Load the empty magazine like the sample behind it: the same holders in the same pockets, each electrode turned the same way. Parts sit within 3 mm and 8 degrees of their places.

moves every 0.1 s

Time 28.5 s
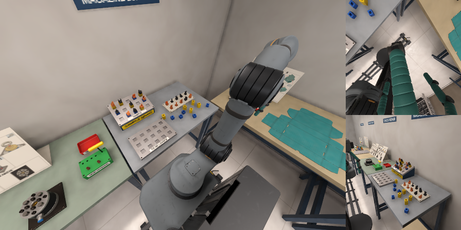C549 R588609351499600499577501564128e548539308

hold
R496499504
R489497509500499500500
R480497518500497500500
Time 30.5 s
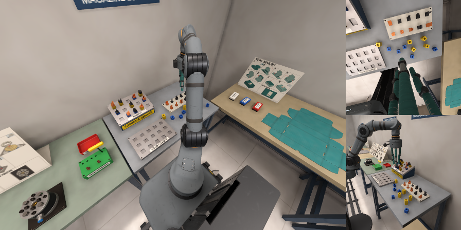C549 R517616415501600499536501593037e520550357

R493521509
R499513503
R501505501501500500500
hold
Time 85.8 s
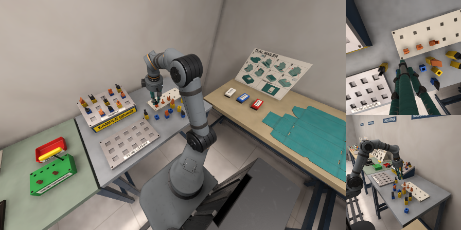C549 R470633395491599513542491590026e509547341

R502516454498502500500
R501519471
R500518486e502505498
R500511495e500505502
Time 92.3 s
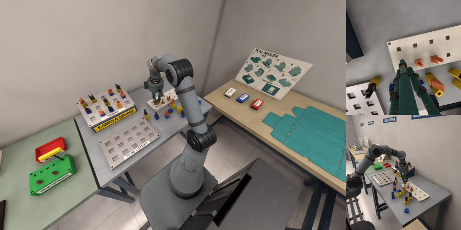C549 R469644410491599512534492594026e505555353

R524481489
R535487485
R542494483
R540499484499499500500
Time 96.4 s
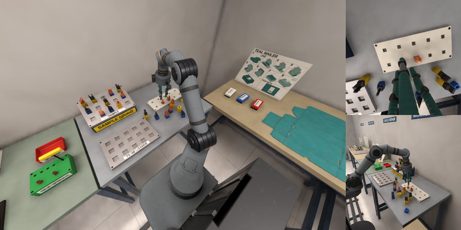C549 R480639419491599510535493594038e510556357

R497515503
R499507500
R500502500
hold
hold
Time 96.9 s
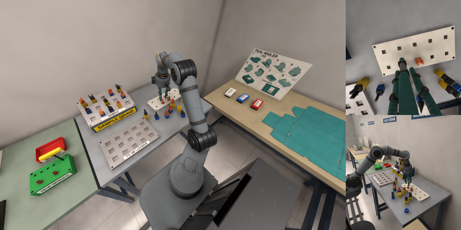C549 R480642419491599511535493593038e509558358

R499507501500499500500
R499515502
R498521502
R498522502
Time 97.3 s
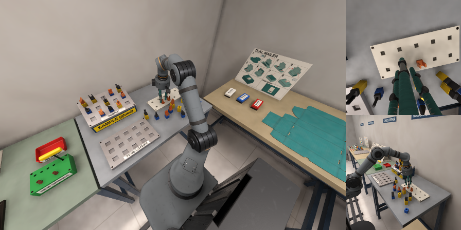C549 R479648420491599511534493594038e509560360

R499516502
R499509501500500500482
R499504500
hold
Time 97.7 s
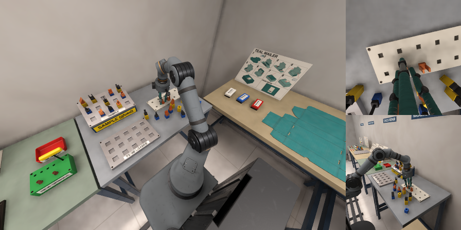C549 R479653420491599511534493594034e508562361

hold
hold
hold
hold
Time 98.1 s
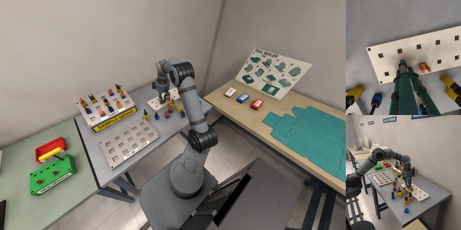C549 R479653420491599511534493594027e508562361

R500500500501500500490
R500499500
R500492500
R500484500
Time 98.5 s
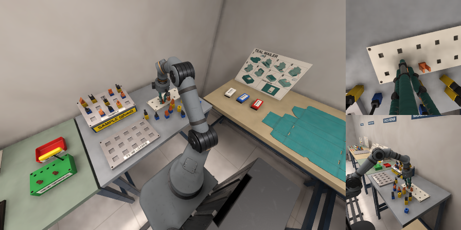C549 R479651420491599512534492594026e508561360

R501476500499499500500
R502468498499498500500
R507459496500495500500
R513453492500492500500
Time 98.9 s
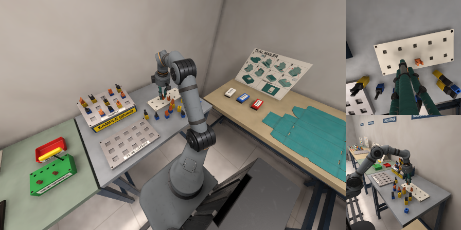C549 R480638419490599511530492595026e510556357

R522457487499488499500
R529467483499484499500
R534482479499481499500
R537493477499479499500
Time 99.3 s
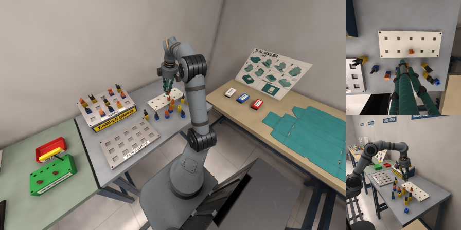C549 R492623413489599509508492599026e518550350

R538503477500478500500
R537512478499479500500
R531521482499484500500
R521527488500490500500e516503494
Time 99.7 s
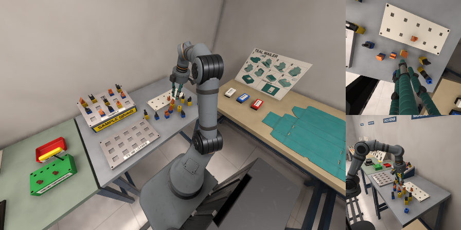C549 R507628403486599505479492597026e529547343

R511526493500495499500
R505519497500498500500
R501510499500499500500
hold
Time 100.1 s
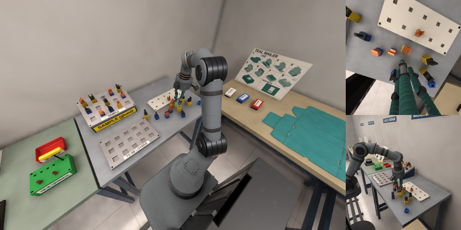C549 R510636401486599504473493596026e531548343

hold
hold
R500506500
R500513499
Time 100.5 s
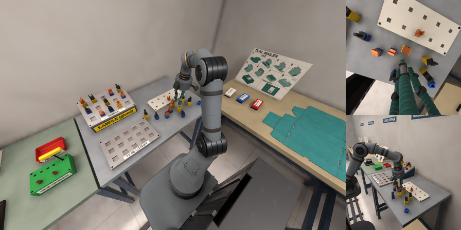C549 R510637401486599504473492596026e531548343

R500513499500499500500
R500510499
R500508499
R500507500
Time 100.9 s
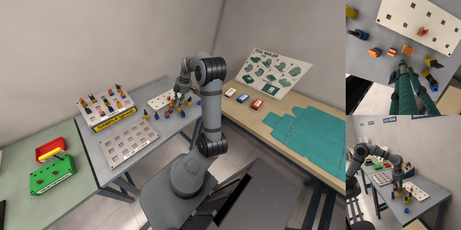C549 R510642401486599504472493596026e531549344

R500505500
R500505500
R500506500
R500506500
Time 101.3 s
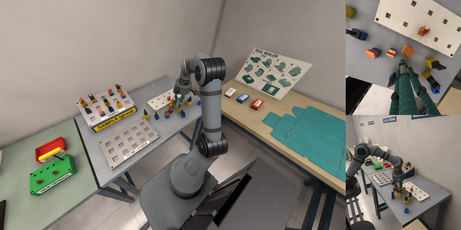C549 R510645401486599504472493596026e531550345

hold
hold
R500501500500500500511
hold
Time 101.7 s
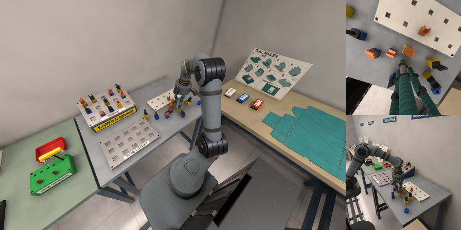C549 R510645401486599504472492596027e531550345

hold
hold
R500499500
R500492500
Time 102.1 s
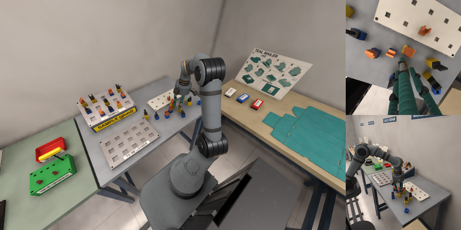C549 R510646401486599504472493596037e531550345

R500482500
R499472501500501500500
R498465503499503500500
R494467509499506499500
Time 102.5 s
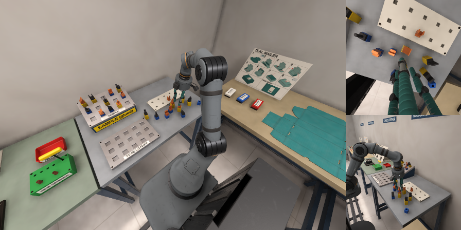C549 R509634402486599504475493596037e531547342

R489472516500509499500
R483482524500514500500
R479492529499519500500
R478500533499522500500
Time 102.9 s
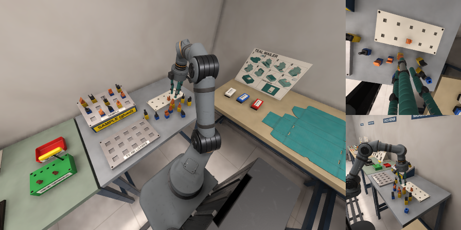C549 R503625411488599506495493600037e524549349

R478504535500523500500
R478510533501522500500
R480518529502518500500e484518522
R485526522502513500500
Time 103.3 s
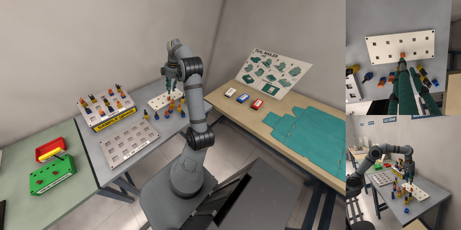C549 R494630425491599509526494596037e516557361

R491531515501509501500
R495527508501505501500
R498519503
R499510500
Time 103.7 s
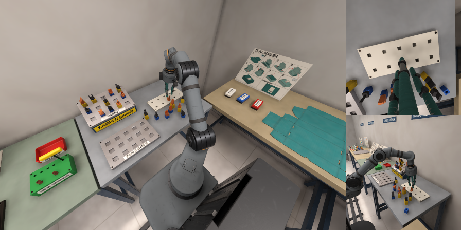C549 R491641429491599510535493594037e514561365

hold
hold
hold
R500508500
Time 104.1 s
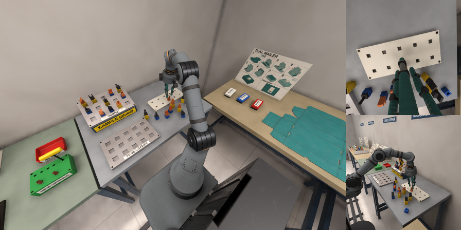C549 R491642429491599511534493594037e514562365

R500516501
R499521502
R498520503
R498516502
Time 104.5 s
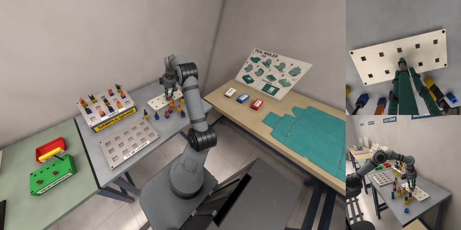C549 R491651430491599511534493594037e513564367

R499510501500500500482
R500505500
hold
hold
